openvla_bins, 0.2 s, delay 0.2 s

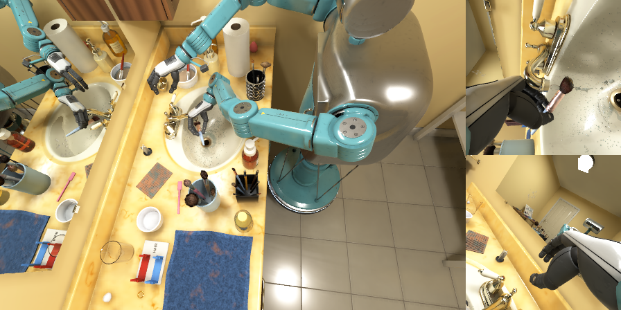R -259 -244 855, -31 61 73, -86 15 -49, 38, tips 15 21 124, 21 73 125, 5 74 125. L -143 -101 986, 8 89 45, 96 -19 21, 9, tips 15 -34 124, 21 -59 125, 4 -58 125. Base. Camera 859, -8 -41 -91

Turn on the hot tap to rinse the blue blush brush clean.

128 128 128 128 128 128 101 128 128 128 128 128 128 128 128 128 128 128 128 128 128 128 0 128 128 128 128 128 128 128 128 128 128 128 128
